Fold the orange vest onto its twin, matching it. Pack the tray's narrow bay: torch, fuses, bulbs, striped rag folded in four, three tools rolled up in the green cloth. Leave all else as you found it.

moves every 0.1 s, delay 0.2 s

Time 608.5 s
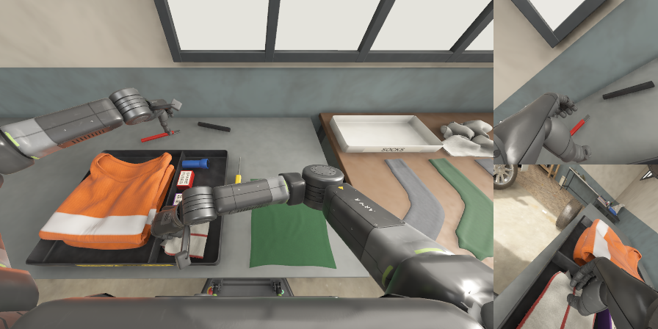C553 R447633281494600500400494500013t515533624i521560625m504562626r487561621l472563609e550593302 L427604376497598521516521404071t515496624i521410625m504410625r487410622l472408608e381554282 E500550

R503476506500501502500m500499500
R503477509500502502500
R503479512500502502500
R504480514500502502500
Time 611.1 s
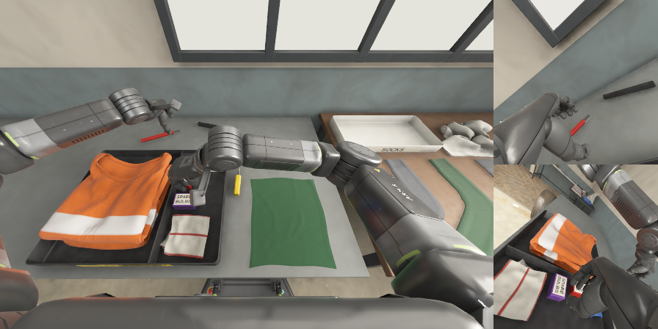C553 R461606308490600503403490524022t515528624i521565625m504566625r487567621l472568610e565580308 L426604377497598521517521404060t516491625i521416625m504416625r487415622l473417609e381554282 E500550

R538499525500517500500 L488503507498497500500t500498500i500504500m500504500
R541500528500519500500 L487504507498496500500t500498500i500503500m500502500
R541500527500519500500 L487504507498496500500t499505501m500502501
R541499527500519500500 L487505507498497500500m500501500
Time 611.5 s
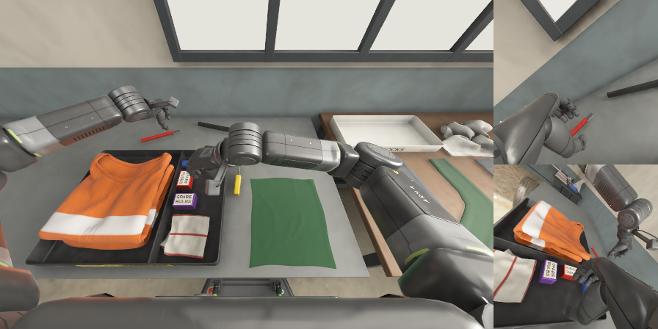C553 R473606316491599504410490541051t515514624i521580625m504580625r487580621l472583610e576580306 L422606379497598518520519404037t516477623i521426625m504423625r487423622l473421609e382554283 E500550

R541499526500518500500 L488505508498497500500
R541499526500518500500 L488506507498497500500
R541499526500519500500 L489506507498497500500
R541499526501519500500 L488506507498497500500
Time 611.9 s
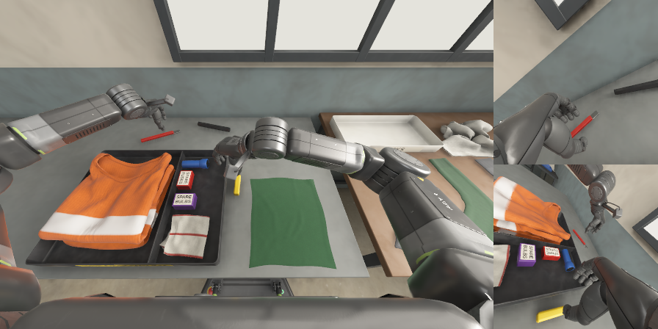C553 R489606328492599506423490563052t515513624i521580625m504580625r487581621l472583610e588580302 L416608382496599515525516404042t515481624i521425625m504425625r487424622l473422609e383555284 E500550

R541499525501518500500e522495489 L489506507498497499500
R541499524500518500500e520494490 L489506506499497499500
R541499524500519500500e518495490 L490506506499497500500
R540500523500519500500 L489507506498497500500
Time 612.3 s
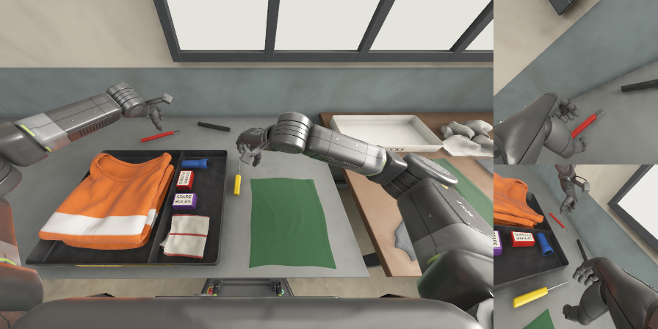C553 R505606338494599509442489581052t515513624i521580625m504580625r487581621l472583610e598580297 L411611385496599512529512405042t515481624i521425625m504425625r487424622l473422609e385556286 E500550

R541500523500519499500 L490507506498497499500
R540500523500518499500 L490508506498497499500
R540501522500518500500 L490508505498497499500
R541502522501519500500 L490509505498498500500
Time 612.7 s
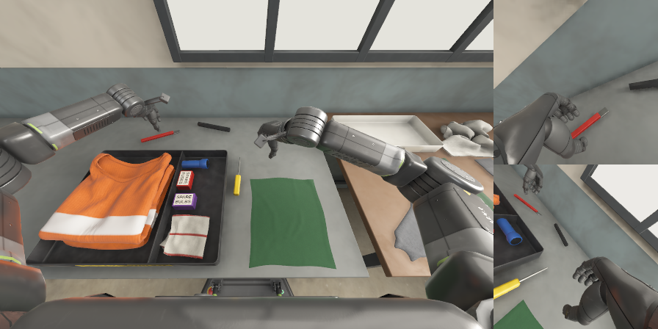C553 R521607348496599509465490593052t515513624i521580625m504580625r487581621l472583610e604578293 L407615388497600509533510406042t515481624i521425625m504425625r487424622l473422609e386557288 E500550

R541503521501519500500 L491509505498498500500
R540504521500519500500e508497495 L491509506498498500500
R540504521500519500500 L490510505498497499500e508502508
R540504521500519499500 L491511505498497499500
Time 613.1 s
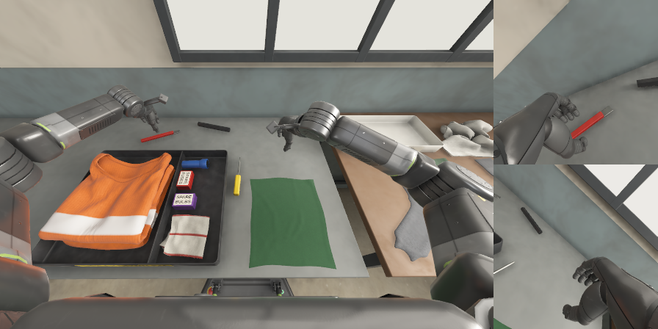C553 R537608357499599511490489599052t515513624i521580625m504580625r487581621l472583610e609578290 L403619391498600506536506407042t515481624i521425625m504425625r487424622l473422609e389559290 E500550

R540505519500518499500 L491510505498498499500
R535505516500516500500 L493509504499498499500
R530504514500514500500 L495508503499498499500
R522502510500510500500 L496506502
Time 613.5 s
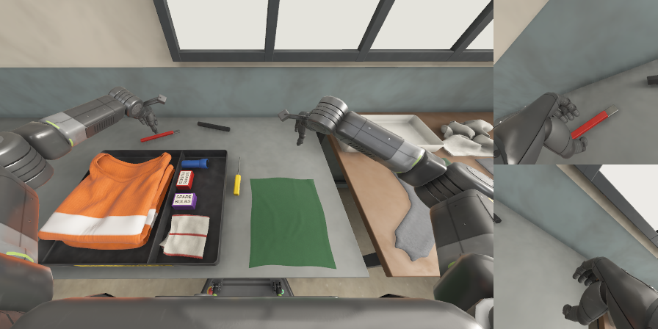C553 R553609366501599510515490598052t515513624i521580625m504580625r487581621l472583610e611577288 L399623393499600502539503408042t515481624i521425625m504425625r487424622l473422609e392560293 E500550

R516501507501507500500 L497504501
R509500503501504500500
hold
L500498499
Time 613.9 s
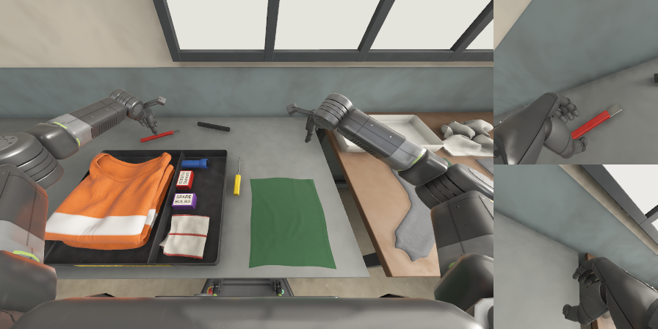C553 R563611371503599510531490595052t515513624i521580625m504580625r487581621l472583610e611577287 L397627394500600501541501409042t515481624i521425625m504425625r487424622l473422609e394562294 E500550

hold
hold
L500499499499500500500
hold
L500501499
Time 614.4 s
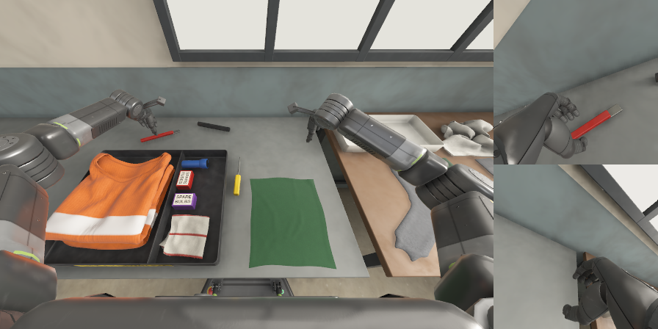C553 R563611371503599510532490594052t515513624i521580625m504580625r487581621l472583610e611577288 L397627394500600501541501409042t515481624i521425625m504425625r487424622l473422609e394562294 E500550

L500503500
L500507500
L501509501
L501510501
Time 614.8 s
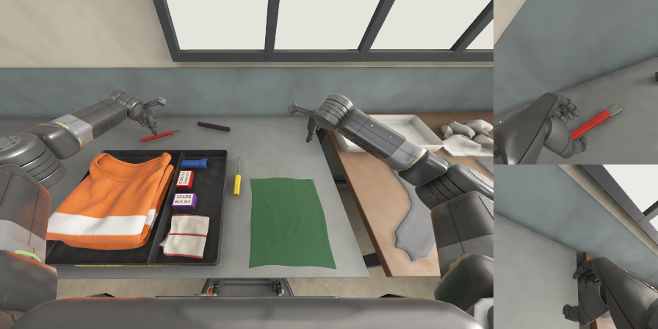C553 R563611371503599510532490594052t515513624i521580625m504580625r487581621l472583610e611577288 L396627394500600500541501409042t515481624i521425625m504425625r487424622l473422609e395562295 E500550

L500510501
L499508501
L500506500
L501502500
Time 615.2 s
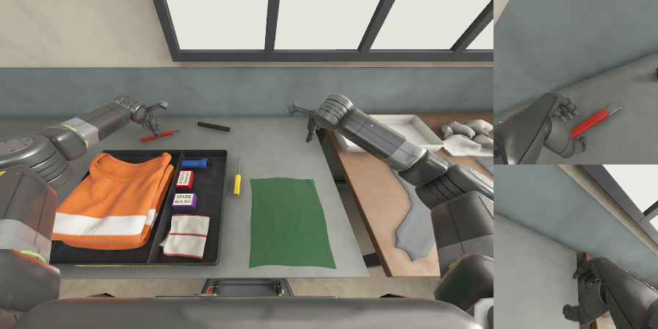C553 R563611371503599510532490594052t515513624i521580625m504580625r487581621l472583610e611577288 L396632395500600500541500409042t515481624i521425625m504425625r487424622l473422609e397565296 E500550

hold
hold
hold
L500500499
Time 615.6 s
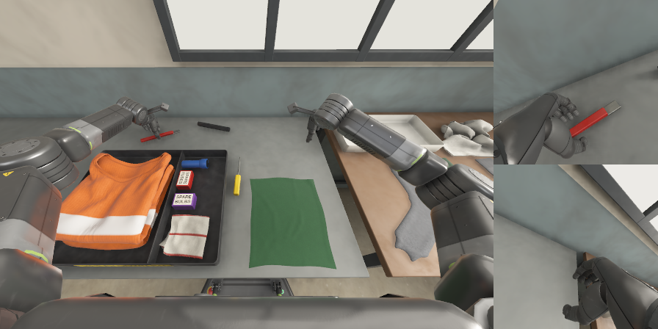C553 R563611371503599510532490594052t515513624i521580625m504580625r487581621l472583610e611577288 L396634395500600501541501409042t515481624i521425625m504425625r487424622l473422609e398566296 E500550

L500501499
L500503499
L501503499
L501504499
L500504499
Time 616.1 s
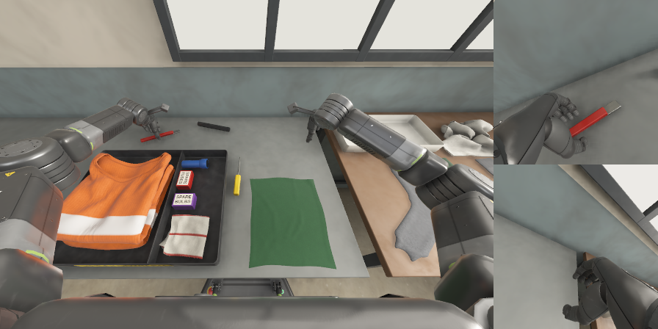C553 R563611371503599510532490594052t515513624i521580625m504580625r487581621l472583610e611577288 L396635395500600500541501409042t515481624i521425625m504425625r487424622l473422609e398567296 E500550

L500504498
L500503498
L500502499
L500498499
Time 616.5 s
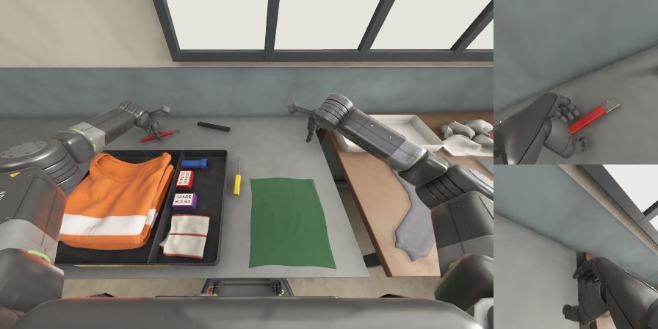C553 R563611371503599510532490594052t515513624i521580625m504580625r487581621l472583610e611577288 L396637395500600501541501409041t515481624i521425625m504425625r487424622l473422609e399567296 E500550

hold
hold
hold
hold
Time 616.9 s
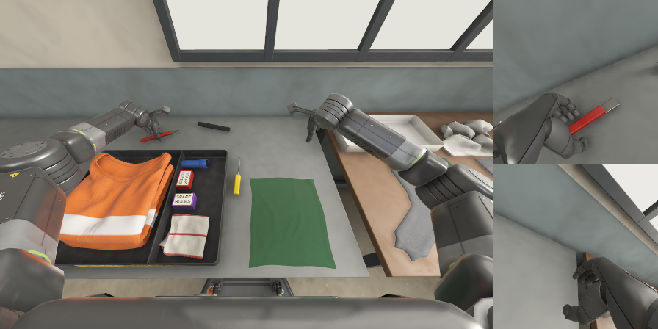C553 R563611371503599510532490594052t515513624i521580625m504580625r487581621l472583610e611577288 L396637395500600500541500409042t515482624i521425625m504425625r487424622l473422609e399567297 E500550

hold
Lt500495500i500504500m500504500r500505500l500504500
Li500505500r500506500l500505500
Lt500495500i500505500m500505500r500506500l500505500
Lt500496500i500505500m500505500r500506500l500505500
Lt500496500i500505500m500504500r500506500l500505500
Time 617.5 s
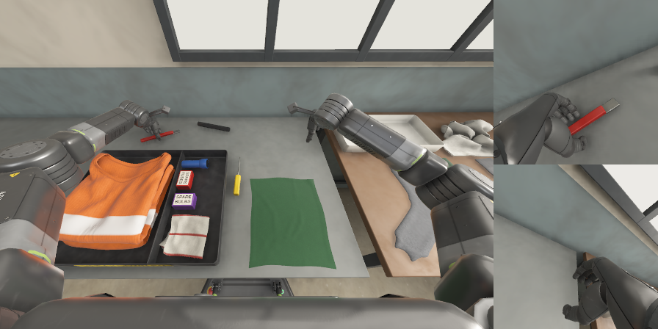C553 R563611371503599510532490594052t515513624i521580625m504580625r487581621l472583610e611577288 L396637395500600501541501409034t515478624i521429625m504428625r487429622l473426609e399567297 E500550

Lt500496500i500505500m500505500r500506500l500505500
Lt500495500i500505500m500504500r500506500l500505500
Lt500495500i500505500m500505500r500506500l500505500
Lt500495500i500505500m500505500r500506500l500505500
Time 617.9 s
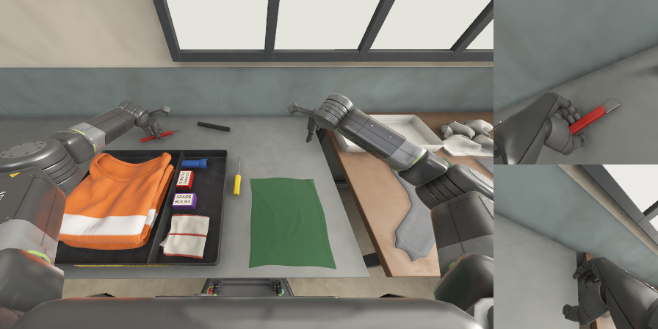C553 R563611371503599510532490594052t515513624i521580625m504580625r487581621l472583610e611577288 L396637395500600501541501409023t515473625i521435625m504434625r487436622l472432609e399567297 E500550

Lt500495500i500505500m500505500r500506499l500505500
Lt500500499i500501500m500505500r500501499l500505500
L500500499t500500499m500502500l500505500
Lt501488497i500506498m500501499r501502499l500504500
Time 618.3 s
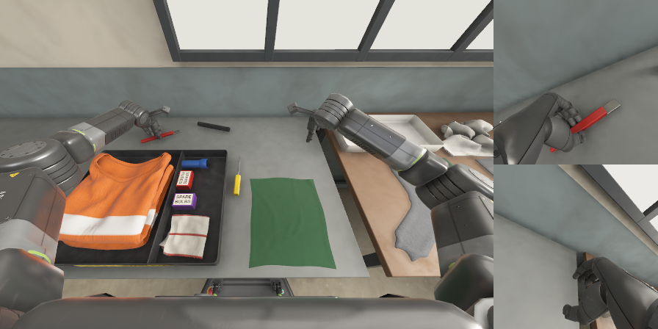C553 R563611371503599510532490594052t515513624i521580625m504580625r487581621l472583610e611577288 L396637395500600501541501409016t515470625i521439626m504439625r487441622l472438609e399567297 E500550

Lt502476493i500511496m500503498
L501500499t503468488i499516494m500506497r501503499
Lt502471488m500507497
Li499517494r500504499
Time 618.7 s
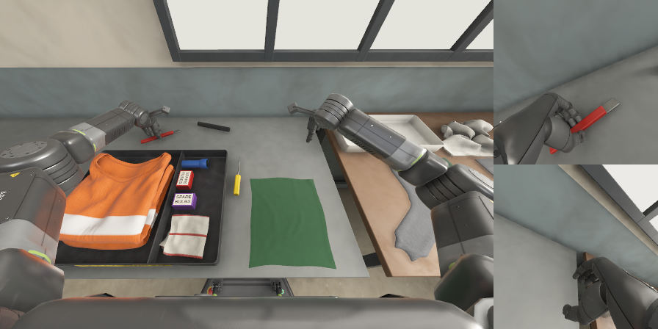C553 R563611371503599510532490594052t515513624i521580625m504580625r487581621l472583610e611577288 L396637395500600501541501409013t516468624i521440626m504440625r488442621l472443609e399568297 E500550

Lt502472489
hold
L500499499
hold
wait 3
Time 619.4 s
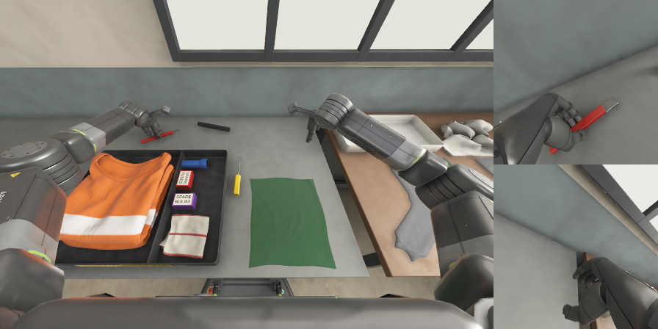C553 R563611371503599510532490594052t515513624i521580625m504580625r487581621l472583610e611577288 L396637396500600501541501409012t516467624i522440626m504441625r488442621l472443609e399568297 E500550

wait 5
Li499517493r501505498
hold
hold
L501500499
hold
hold
L501494499
L501489499
L500481499
L501476498
L504470496500501500500
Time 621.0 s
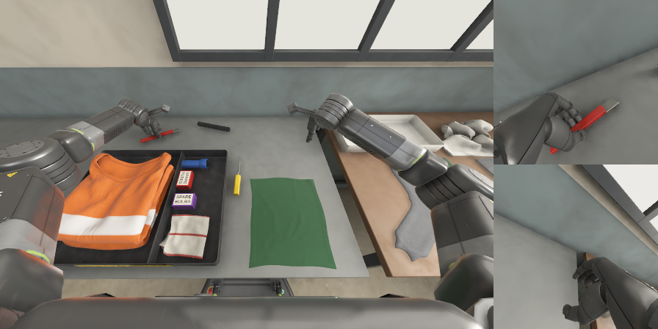C553 R563611371503599510532490594052t515513624i521580625m504580625r487581621l472583610e611577287 L396635395500600500541501409012t516468624i522440626m504441625r488442621l472443609e398567296 E500550

L508465494500503500500
L511465492499504500500
L513466490499505500500
L516469488499506500500e489484491
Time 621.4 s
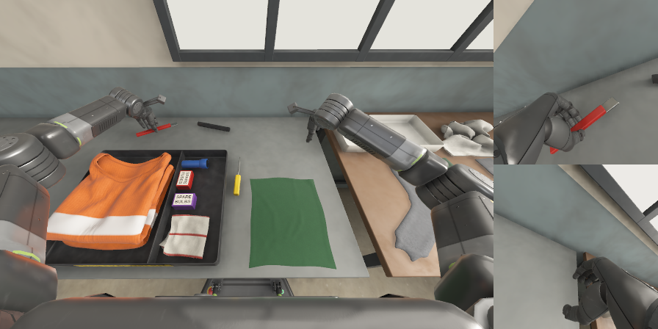C553 R563611371503599510532490594052t515513624i521580625m504580625r487581621l472583610e611577287 L398623394500600501539501408012t516468624i522440626m504441625r488442621l472443609e394562294 E500550

L518469486500506500500
L521472484500506500500t501473489i498518493m501507497
L522475482500507500500
L524478481500507499500
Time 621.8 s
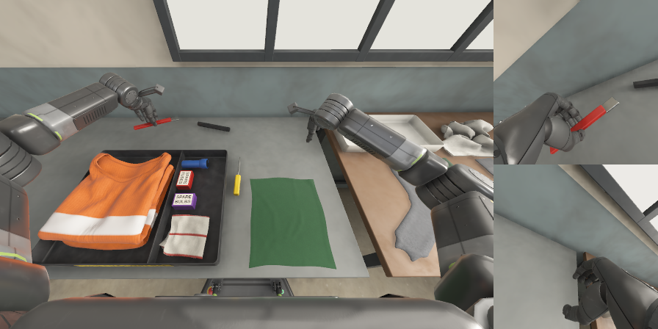C553 R563611371503599510532490594052t515513624i521580625m504580625r487581621l472583610e611577288 L405610389499600500531500405012t516468624i522440626m504441625r488442621l472443609e388555290 E500550

L525479481500507499500
L526481480499507500500
L527483480499507500500
L528485480500506500500
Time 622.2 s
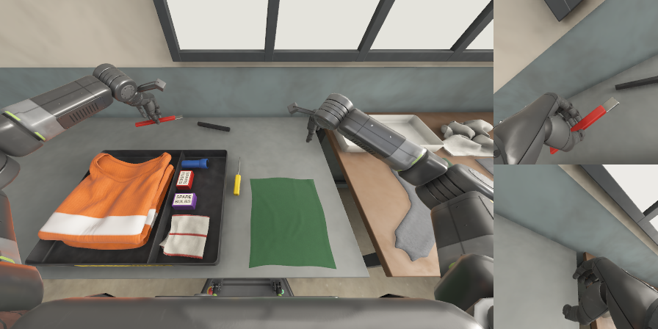C553 R563611371503599510532490594052t515513624i521580625m504580625r487581621l472583610e611577288 L414603382500600500523500403012t516468624i522440626m504441625r488442621l472443609e385553287 E500550

L528487479500506500500e496493495
L529490479500507500500e497493496
L528492478499507500500
L526495481499506500500
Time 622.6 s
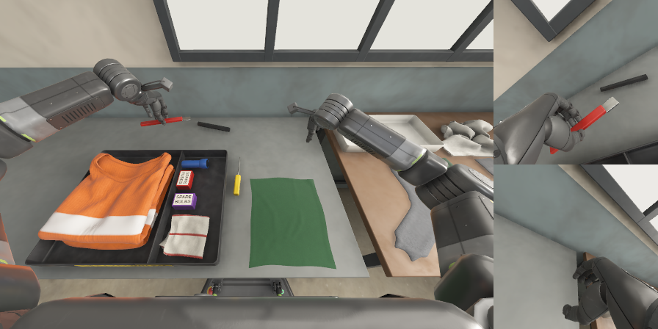C553 R563611371503599510532490594052t515513624i521580625m504580625r487581621l472583610e611577288 L425598375499600500514500401012t516468624i522440626m504441625r488442621l472443609e383551285 E500550

L521496484500504500500
L516497488500503500500
L512498491500502499500
L507498494
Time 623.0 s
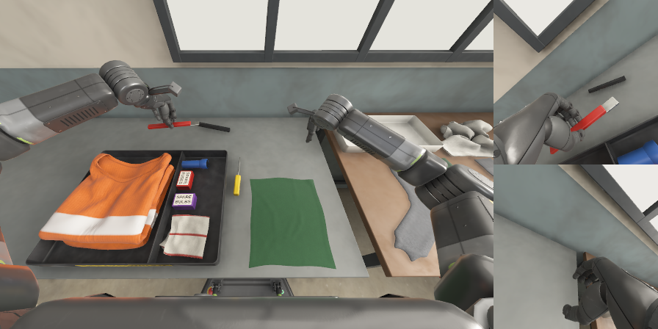C553 R563612371503599510532490594052t515513624i521580625m504580625r487581621l472583610e611578288 L434597368499600500507500400012t516468624i522440626m504441625r488442621l472443609e383550284 E500550

L503498497500501500500
hold
hold
hold
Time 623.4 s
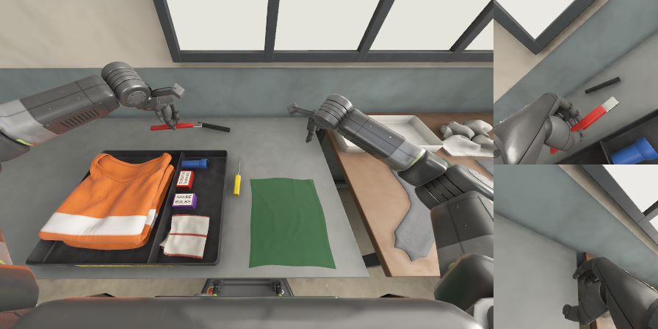C553 R563612371503599510532490594052t515513624i521580625m504580625r487581621l472583610e611578288 L436596366499600500505500400012t516468624i522440626m504441625r488442621l472443609e383550284 E500550

B501503503
B502513512
B503526525
B504539538
B506549547
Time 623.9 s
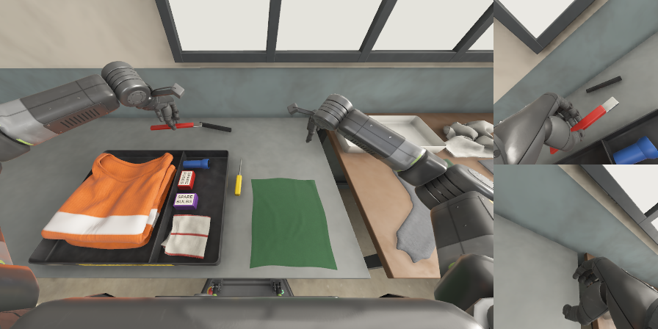C553 R559612373502599510530490595052t515513624i521580625m504580625r487581621l472583610e603578292 L432596366499600500506500400012t516468624i522440626m504441625r488442621l472443609e376550281 E500550

B506555552
B506557554
B506555553
B505548546
